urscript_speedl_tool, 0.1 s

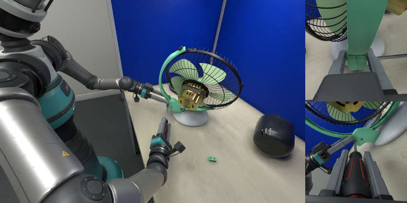R 46 429 439, 22 1 98, 52 84 -13, 30. L 66 416 600, 92 35 -16, -17 0 -98, 38. Camera 507, -2 58 81, 100 3 0

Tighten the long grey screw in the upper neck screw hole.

speedl(in_tool([-0.003, 0.005, -0.002, -0.10, -0.02, 2.24]), a=5) # right
rq_move(255) # right
speedl(in_tool([0.000, 0.000, 0.000, 0.00, 0.00, 0.00]), a=5) # left
rq_move(172) # left
